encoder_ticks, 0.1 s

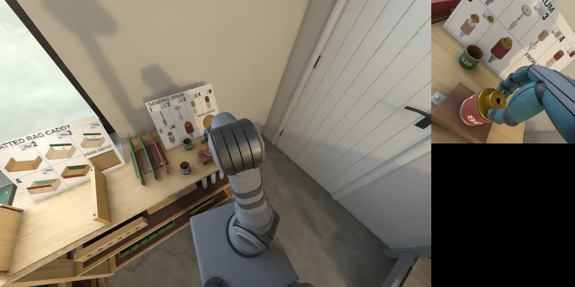R joints -38 19 -44 121 -117 -19 118, 499 9 142, -2 1 -100, 99 10 -2, 25, tips 12 19 104, 20 57 105, 6 57 105. Torso joints 539. Base. Camera 12 134 727, 61 -20 -77, -32 -95 0
1614,2260,1544,3422,714,1831,3392,25,12,19,104,20,57,105,6,57,105,539,0,0,2048

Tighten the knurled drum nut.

1323,2386,1288,3428,595,1864,3844,10,13,24,103,20,53,104,6,55,104,539,0,0,2048
